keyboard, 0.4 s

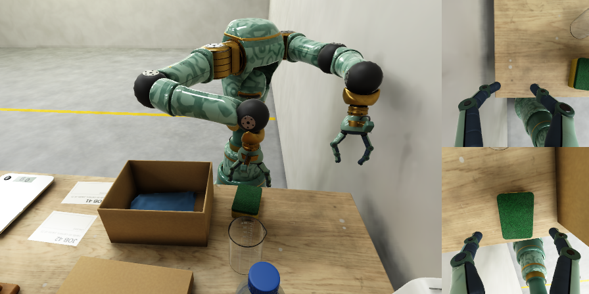R 59 398 453, 0 100 0, -97 0 25, 81, tips 0 -46 96, 0 45 97. L 275 331 441, -7 93 -35, -98 0 17, 35, tips 0 23 96, 0 -23 96. Camera 490, -1 55 83, 100 2 0

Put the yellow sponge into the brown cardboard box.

R> d1 f3 L> x1
